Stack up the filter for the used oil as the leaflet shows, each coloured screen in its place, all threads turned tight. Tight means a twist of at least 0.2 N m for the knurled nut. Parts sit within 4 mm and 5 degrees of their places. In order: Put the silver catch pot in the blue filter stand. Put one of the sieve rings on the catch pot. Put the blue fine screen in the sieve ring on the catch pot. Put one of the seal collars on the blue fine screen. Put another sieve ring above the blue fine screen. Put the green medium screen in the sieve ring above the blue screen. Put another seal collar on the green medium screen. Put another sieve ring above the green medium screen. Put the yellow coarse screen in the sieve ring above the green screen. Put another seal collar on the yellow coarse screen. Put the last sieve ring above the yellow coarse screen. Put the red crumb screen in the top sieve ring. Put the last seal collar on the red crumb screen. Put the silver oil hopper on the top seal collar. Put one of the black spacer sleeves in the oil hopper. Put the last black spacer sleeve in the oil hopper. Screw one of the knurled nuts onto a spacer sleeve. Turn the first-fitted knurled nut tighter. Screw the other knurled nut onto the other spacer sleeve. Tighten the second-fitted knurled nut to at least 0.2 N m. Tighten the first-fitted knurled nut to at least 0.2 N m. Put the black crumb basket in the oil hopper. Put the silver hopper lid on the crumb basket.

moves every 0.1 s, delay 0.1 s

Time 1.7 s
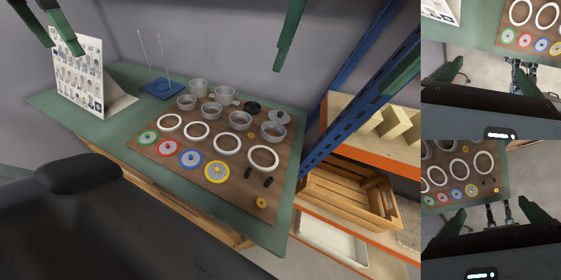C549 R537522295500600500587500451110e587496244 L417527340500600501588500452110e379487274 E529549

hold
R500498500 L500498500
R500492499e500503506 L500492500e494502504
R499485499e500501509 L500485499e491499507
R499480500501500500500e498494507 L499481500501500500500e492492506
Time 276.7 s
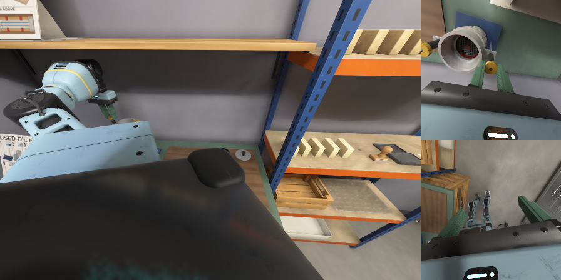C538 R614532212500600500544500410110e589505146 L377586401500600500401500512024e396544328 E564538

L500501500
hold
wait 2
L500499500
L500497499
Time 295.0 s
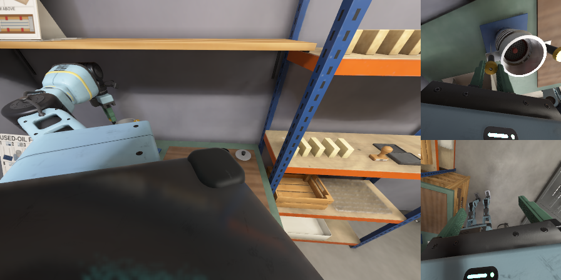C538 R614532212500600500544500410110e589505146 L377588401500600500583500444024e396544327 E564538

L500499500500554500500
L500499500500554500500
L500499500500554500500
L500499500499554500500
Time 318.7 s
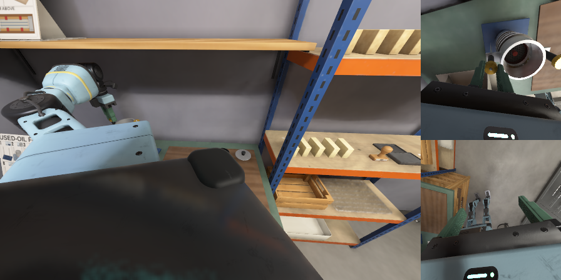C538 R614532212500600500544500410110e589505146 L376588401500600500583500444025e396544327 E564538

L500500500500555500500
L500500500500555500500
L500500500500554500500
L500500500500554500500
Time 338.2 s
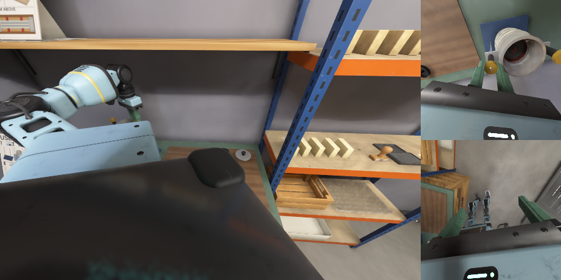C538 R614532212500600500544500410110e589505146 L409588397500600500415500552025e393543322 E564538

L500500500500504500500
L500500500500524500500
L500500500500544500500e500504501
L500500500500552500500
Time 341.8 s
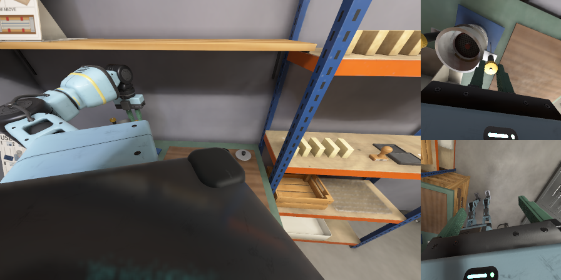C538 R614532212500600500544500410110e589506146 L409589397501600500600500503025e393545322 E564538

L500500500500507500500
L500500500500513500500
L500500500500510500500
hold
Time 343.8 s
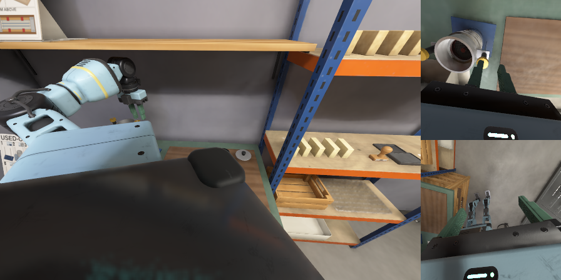C537 R614532212500600500544500410110e589505146 L416582397501600500597499477031e394542324 E564538

L553505502e512496518
L554508502e514502521
L554509502e516503523
L554511502e519504524
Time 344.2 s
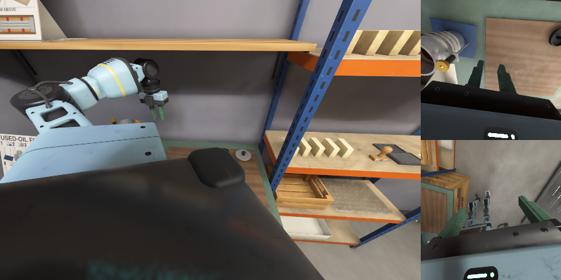C538 R614532212500600500544500410110e589506146 L439585398500600500597500478031e399540332 E564538

L552513502e521505525
L552516502
L551518502
L550522502
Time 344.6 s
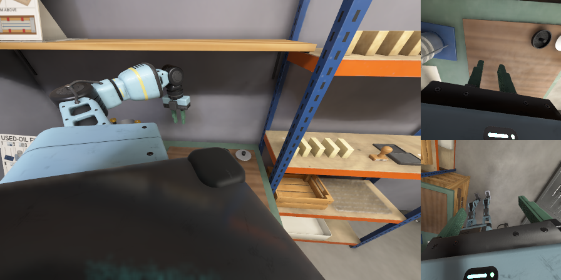C538 R614532212500600500544500410110e589505146 L463591400500600500597500478031e409542343 E564538

L549523503
L548525502
L547526502
L547527502
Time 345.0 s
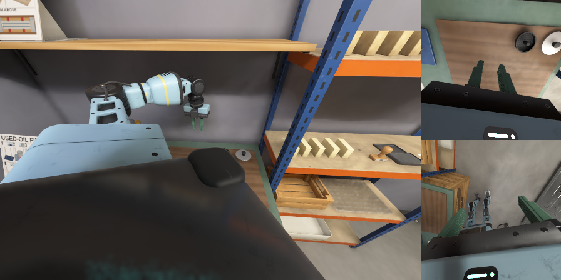C538 R614532212500600500544500410110e589506146 L485602401500600500597500478031e421545353 E564538

L547527502
L547527502
L546528502
L538532502
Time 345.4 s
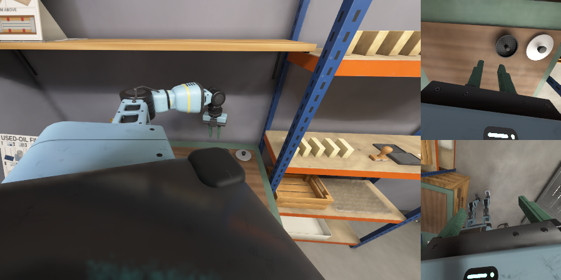C538 R614532212500600500544500410110e589506146 L506614402500600500597500478031e438550362 E564538

L529535501
L515529501
L504519500
L500509500
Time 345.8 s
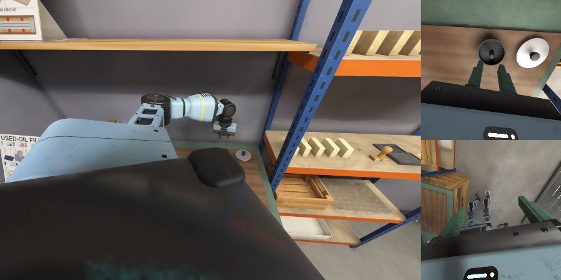C538 R614532212500600500544500410110e589506146 L516627403500600500597500478031e451557365 E564538

hold
hold
hold
L500508501
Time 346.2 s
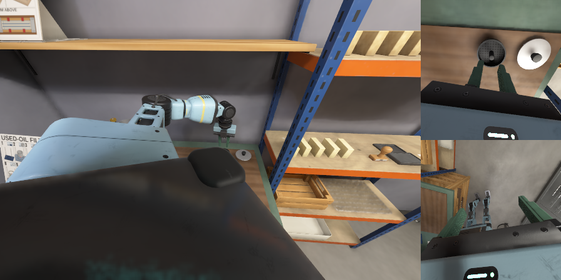C538 R614532212500600500544500410110e589506146 L516629403500600500597500477031e451557365 E564538

L500517503
L501526503e508505501
L501529502
L501523500
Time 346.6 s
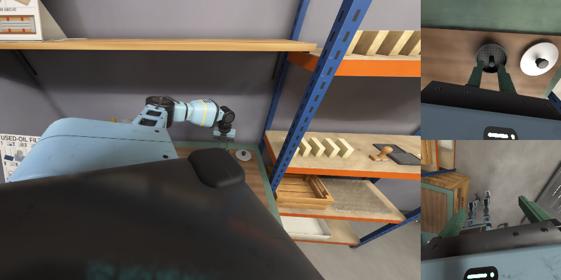C537 R614532212500600500544500410110e589506146 L516636404500600500597500477031e453559365 E564538

L500515500
L500508500
hold
hold
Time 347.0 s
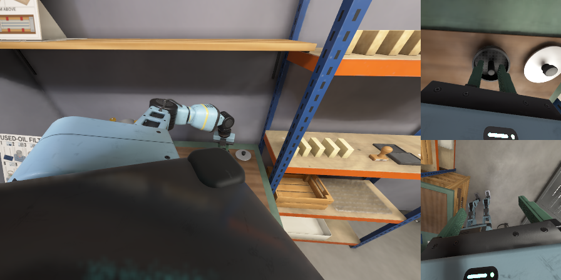C538 R614532212500600500544500410110e589505146 L516643404500600500597500477031e455561365 E564538

L500500500499500500478
hold
hold
hold
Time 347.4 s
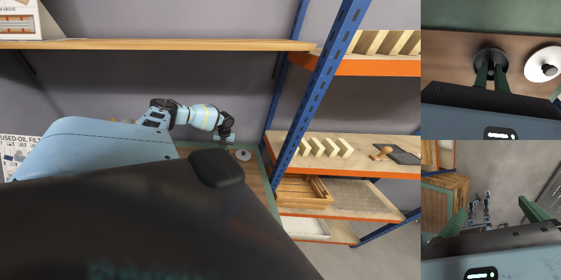C538 R614532212500600500544500410110e589505146 L516643404500600499597500477015e455561365 E564538

L499498500
L499489500
L498479500501500500495
L488469496
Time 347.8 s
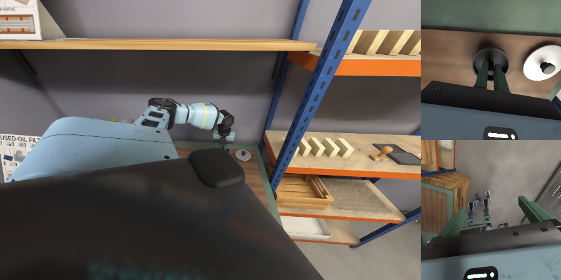C538 R614532212500600500544500410110e589505146 L516640403500600500597500477013e454560365 E564538

L476464492
L464469488
L457476485
L454480484499500500500
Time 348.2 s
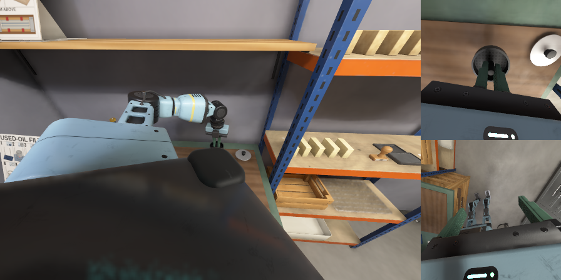C538 R614532212500600500544500410110e589505146 L504626399500600501597500477013e442553363 E564538

L455480485
L455480485e459483477
L455480485
L454480485
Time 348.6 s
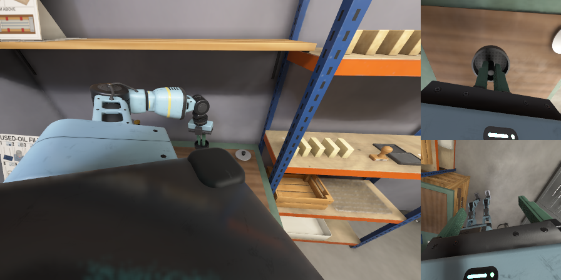C538 R614532212500600500544500410110e589505146 L484617393500600501597500477013e422545354 E564538

L455479485
L454479485e466486467
L455480485e469489465
L455480485e472489464
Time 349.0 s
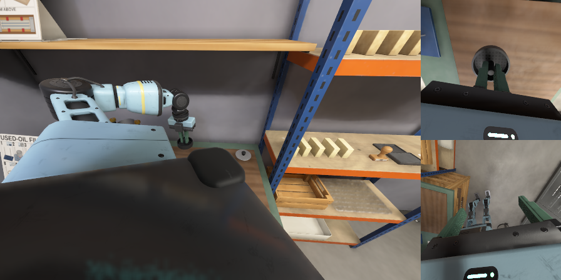C538 R614532212500600500544500410110e589506146 L464608386501600501597500477013e407538340 E564538

L455481485e475489463
L455479486e477490461
L455480485e481492461
L455480486e483493461
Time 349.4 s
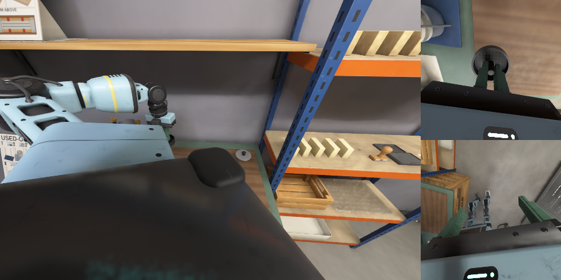C538 R614532212500600500544500410110e589506146 L446600380500600500597500477013e395533323 E564538

L455480486e486494462
L454480488e489495465
L453480492e490508471
L452481500500500501500e489531482
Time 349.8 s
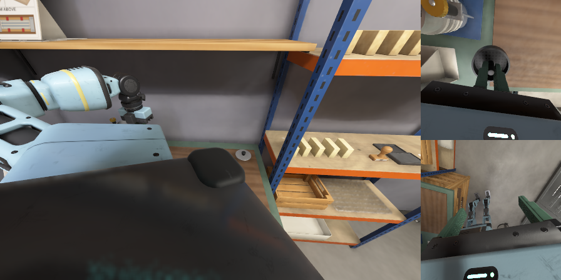C538 R614532212500600500544500410110e589506146 L423590373500600500597500477013e388530306 E564538

L452484507e493537494
L452487515e498520503
L454488522
L464490532
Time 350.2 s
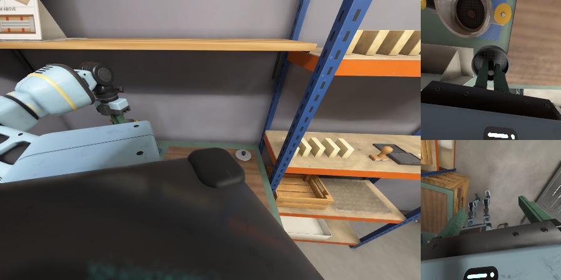C538 R614532212500600500544500410110e589506146 L402583376501600500597499477013e386542302 E564538

L475493542
L489497546
L498501543
L501505530
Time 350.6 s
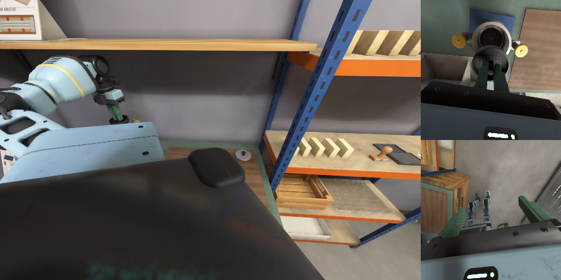C538 R614532212500600500544500410110e589506146 L393581391501600499597499477013e390539315 E564538

L502507515
L501505505
hold
hold
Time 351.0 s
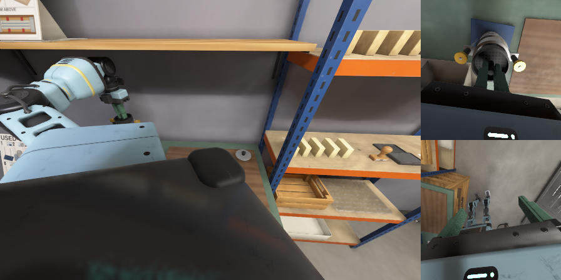C538 R614532212500600500544500410110e589506146 L393583399500600500597500477013e394539323 E564538

L501500501
hold
hold
L500501500
L501503500
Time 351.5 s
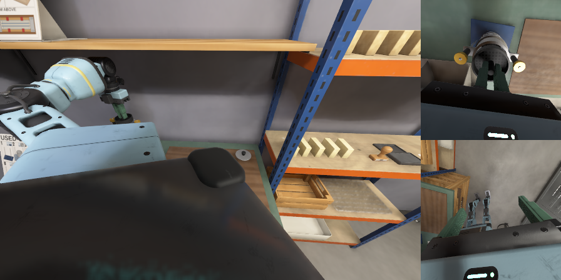C538 R614532212500600500544500410110e589506146 L393583399500600500597500477013e394539323 E564538

L501504501
L500505501
L500506500
L500506499
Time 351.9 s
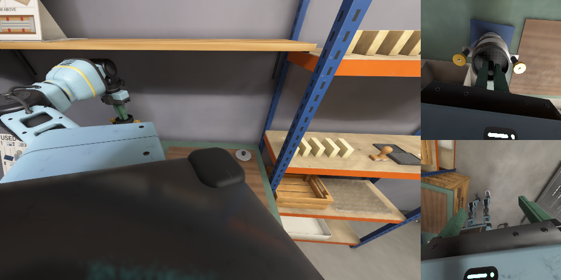C538 R614532212500600500544500410110e589506146 L393584399500600500597500477013e394540323 E564538

L500505500
L500504500
hold
hold
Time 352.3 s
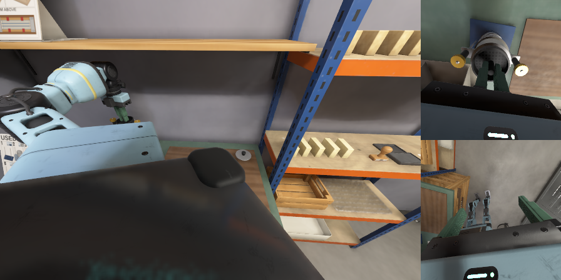C538 R614532212500600500544500410110e589506146 L393587399500600500597500477013e394541323 E564538

hold
L500507500
L500515500
L500519500
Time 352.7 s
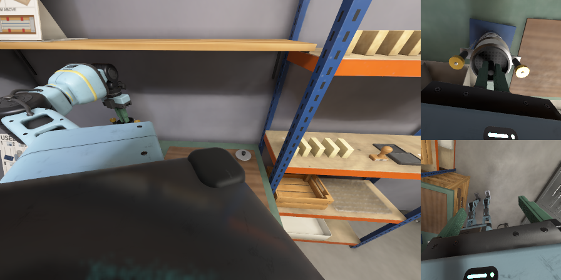C538 R614532212500600500544500410110e589506146 L393588399500600500597500477013e393541323 E564538

L500519500
L500514500
L500509500500500500517
hold
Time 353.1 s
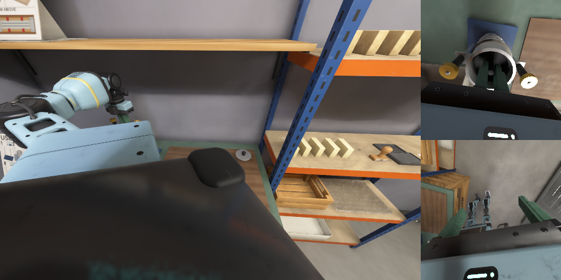C538 R614532212500600500544500410110e589506146 L393596399500600500597500477013e393544322 E564538

hold
hold
L500498500
L500490500
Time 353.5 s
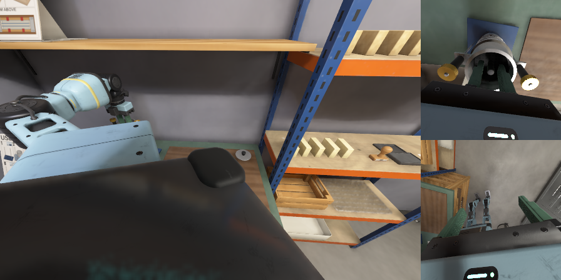C538 R614532212500600500544500410110e589506146 L393597399500600500597500477030e393545322 E564538

L502479500500500500510
L509469500
L518465500
L533476500e504494506
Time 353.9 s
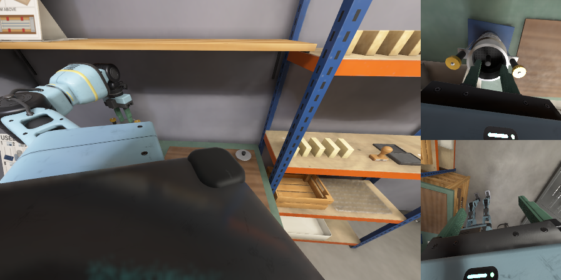C538 R614532212500600500544500410110e589506146 L395588399500600500597500477040e394541323 E564538

L545490500
L551499501
L553502501
L553504500
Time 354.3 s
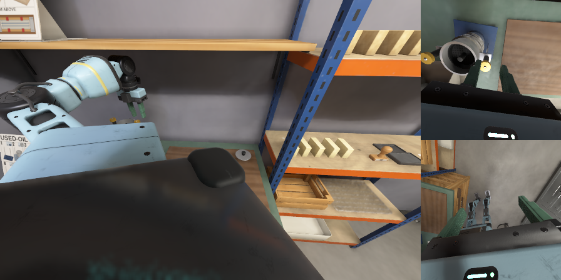C538 R614532212500600500544500410110e589505146 L413582400500600500597500477040e395539326 E564538

L552504499
L552504500e513504519
L552504501e515505521
L552503501e517503521
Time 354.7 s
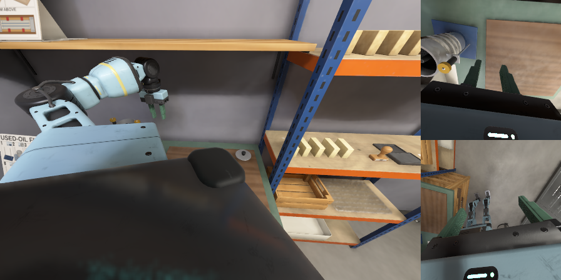C538 R614532212500600500544500410110e589505146 L436583400500600500597500477040e400540333 E564538

L552503500e520504523
L552505500
L552505501
L552508500
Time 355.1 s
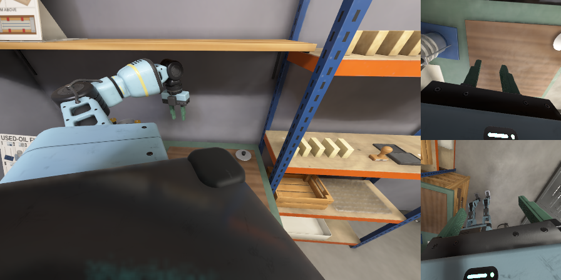C538 R614532212500600500544500410110e589506146 L459585401500600500597500477040e409542344 E564538

L551510500
L551512500
L550514501
L549516501
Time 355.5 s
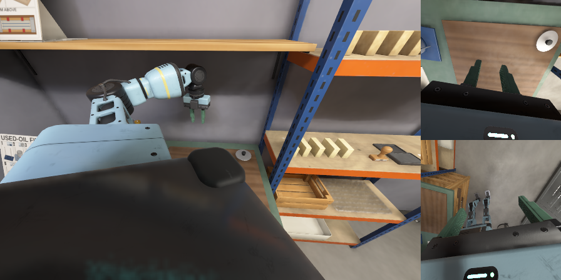C538 R614532212500600500544500410110e589506146 L485590401500600500597500477040e423544354 E564538

L549518500
L548520500
L547522501
L546524501
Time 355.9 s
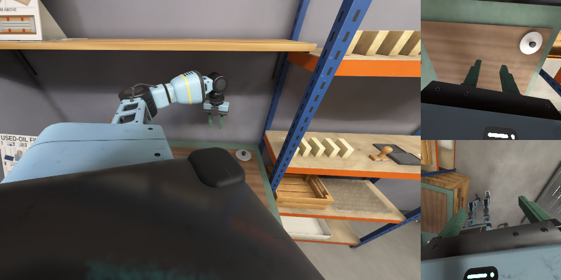C538 R614532212500600500544500410110e589506146 L507599401500600499597500477040e439549362 E564538

L546526500
L545527500e539511506
L545526500
L545525501501500499500
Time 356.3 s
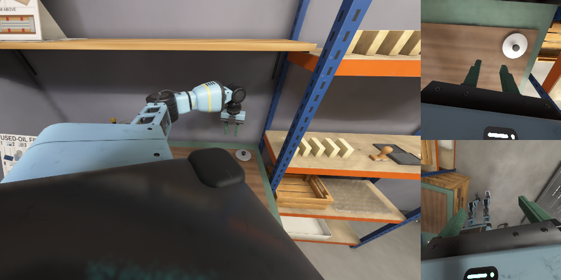C538 R614532212500600500544500410110e589505146 L527610401499600499597501477040e457555366 E564538

L543527501
L535532501
L526535500
L513528500
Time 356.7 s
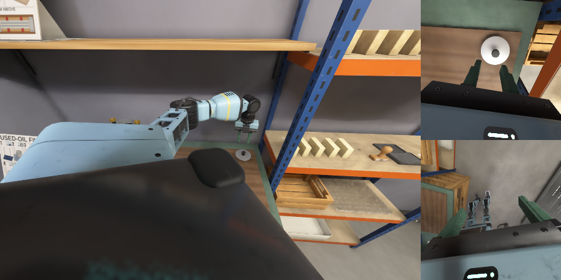C538 R614532212500600500544500410110e589505146 L544623402500600499597500478040e475561365 E564538

L504519501
L500509501
hold
hold
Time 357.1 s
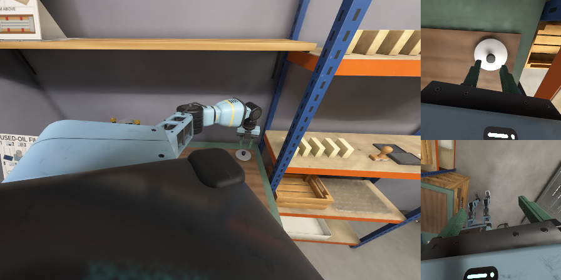C538 R614532212500600500544500410110e589505146 L546630402500600500597500477040e480565364 E564538

hold
L499508499
L499517499
L500524499
L501526499
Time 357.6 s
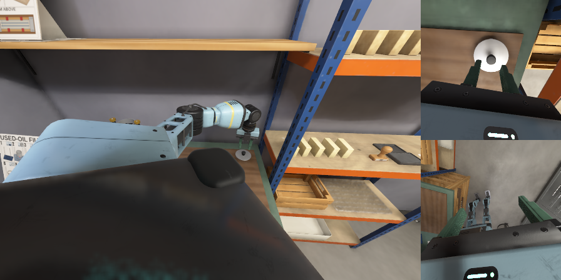C538 R614532212500600500544500410110e589505146 L546633402500600500597500477040e480567364 E564538

L500522499
L500514500
L500506500
hold
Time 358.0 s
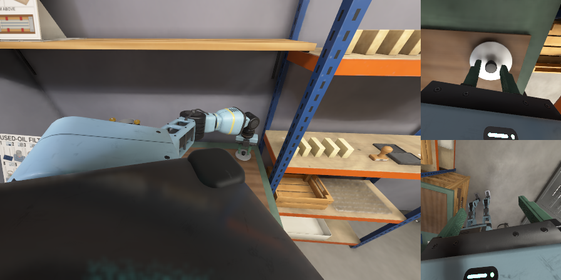C538 R614532212500600500544500410110e589505146 L546643401500600500597500477040e482571362 E564538

hold
L500500500500500500475
hold
hold
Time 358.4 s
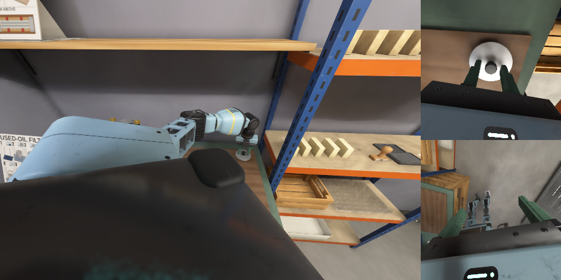C538 R614532212500600500544500410110e589505146 L546644401500600500597500477036e482571362 E564538

hold
L499498500
L499489500e497492502
L497478500500500500490e492487504
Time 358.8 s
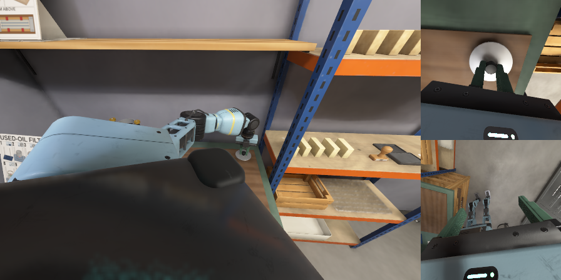C538 R614532212500600500544500410110e589505146 L546643401500600500597500477023e482571362 E564538

L486468496e477484507
L472466492e462482508
L461469491
L454477488
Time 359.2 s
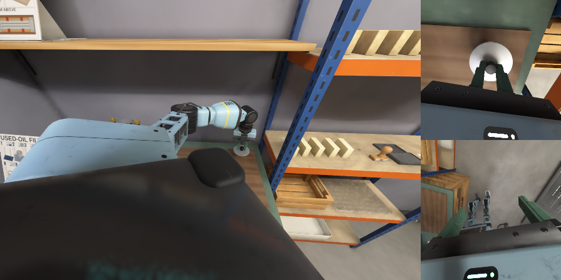C538 R614532212500600500544500410110e589506146 L540631400500600501597500477023e472564365 E564538

L451482486499500500500
L452481487
L451481487
L451481487
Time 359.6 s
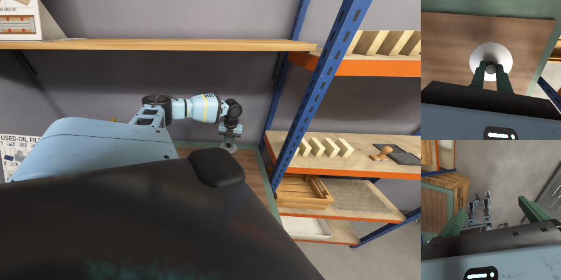C538 R614532212500600500544500410110e589506146 L520622394500600501597500477023e449556364 E564538

L452482487
L451481487
L451481487e457480477
L451481487e460481474
